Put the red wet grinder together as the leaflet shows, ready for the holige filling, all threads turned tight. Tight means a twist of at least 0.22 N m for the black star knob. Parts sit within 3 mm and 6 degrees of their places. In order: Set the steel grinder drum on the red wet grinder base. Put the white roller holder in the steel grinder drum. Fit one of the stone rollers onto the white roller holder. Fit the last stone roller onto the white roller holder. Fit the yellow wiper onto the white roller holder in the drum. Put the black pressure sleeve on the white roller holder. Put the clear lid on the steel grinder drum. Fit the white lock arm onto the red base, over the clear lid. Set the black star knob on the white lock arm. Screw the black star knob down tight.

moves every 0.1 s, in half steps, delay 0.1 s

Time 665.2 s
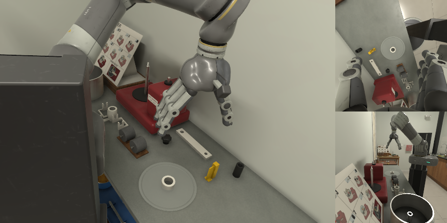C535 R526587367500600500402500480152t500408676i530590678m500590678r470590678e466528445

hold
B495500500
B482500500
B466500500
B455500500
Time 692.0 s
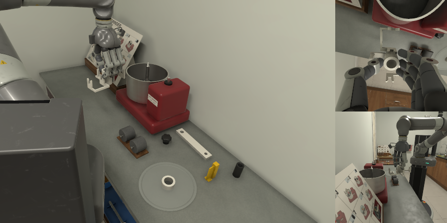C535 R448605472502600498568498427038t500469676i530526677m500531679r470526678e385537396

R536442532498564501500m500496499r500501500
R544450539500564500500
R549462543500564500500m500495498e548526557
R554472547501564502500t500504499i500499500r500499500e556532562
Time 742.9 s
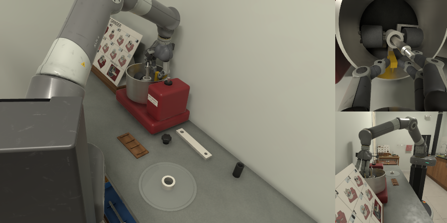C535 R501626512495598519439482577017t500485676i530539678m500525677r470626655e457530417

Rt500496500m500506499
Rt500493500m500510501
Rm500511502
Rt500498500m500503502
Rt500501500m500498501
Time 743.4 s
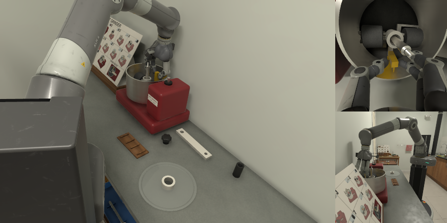C535 R501626512495598519439482577031t500479676i530539678m500534678r470626655e457530417

Rm500496500
hold
hold
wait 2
R500472500t500479500i500499500m500507500r500431526
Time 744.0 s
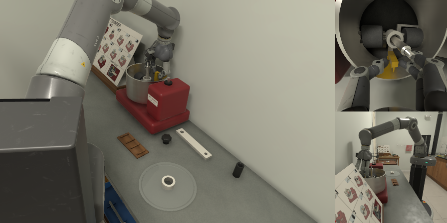C535 R501626512495598519439482577027t500481676i530539678m500531678r470626655e457530417

R500440500r500419525
R500410500r500435515
R501398495r500467501
R511408461497504499500r500483498
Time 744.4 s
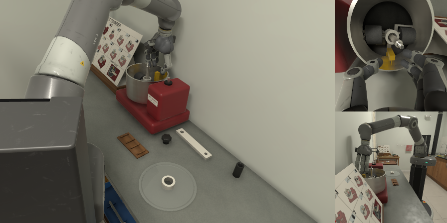C535 R501611512495598519439482577052t500462676i530538678m500537678r470552680e457525413

R526432424496508500500r500488498
R541460401496510500500
R553484394496510500500
R562500393496510500500e502458450
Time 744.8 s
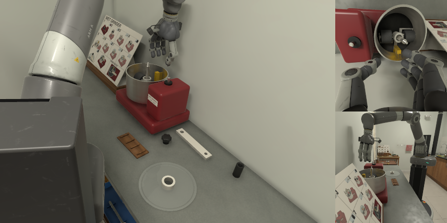C535 R508599495496598517444484581055t500460676i530538678m500538678r470538679e456512400

R566508393496512500500
R567516394496510500500
R569522398496510500500
R570526402495510499500
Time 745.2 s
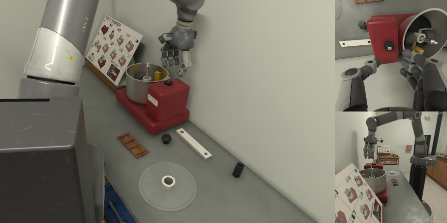C535 R523601471497599516451485586055t500460676i530538678m500538678r470538678e459505391

R570528402493510500500
R571532404494512501500
R572536406496512500500e526502493
R573538407496510500500e529506499
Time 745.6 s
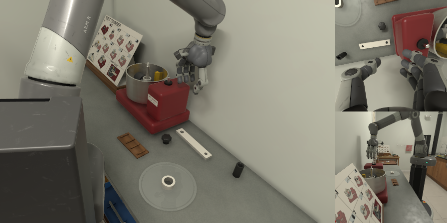C535 R538608449498599512458488590055t500460676i530538678m500538678r470538678e465504387

R572538410496510500500e537510499
R575542411497510499500e542514500
R576546413497510499500
R575550415496510500500
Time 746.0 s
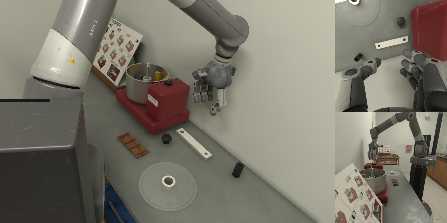C535 R555617429498599510465490593055t500460676i530538678m500538678r470538678e475507387

R576552417495510499500
R577556423497512499500
R576558429497512499500
R572562438497510499500
